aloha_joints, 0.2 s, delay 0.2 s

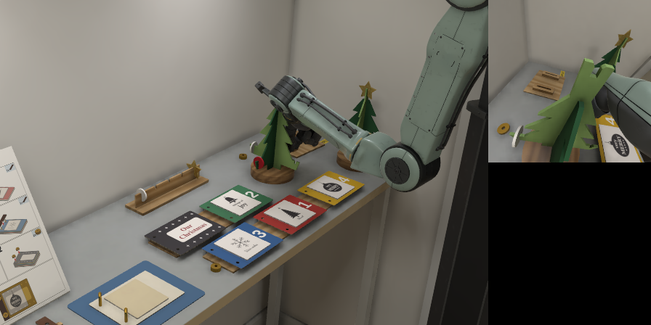R joints 66 5 101 -42 -91 98, 143 -504 68, 4 -34 -94, -96 -27 5, 0, tips 19 47 149, 22 65 151, 8 53 78, -13 50 69. Torso joints 725. Camera 979 1017 862, -37 -82 -44, -92 39 5
[1.154, 0.081, 1.755, -0.739, -1.584, 1.713, 0.00, 0.019, 0.047, 0.149, 0.022, 0.065, 0.151, 0.008, 0.053, 0.078, -0.013, 0.050, 0.069, 0.725]

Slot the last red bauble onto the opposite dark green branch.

[1.148, 0.080, 1.747, -0.741, -1.581, 1.724, 0.00, 0.020, 0.055, 0.147, 0.023, 0.057, 0.149, 0.008, 0.053, 0.078, -0.013, 0.050, 0.069, 0.725]
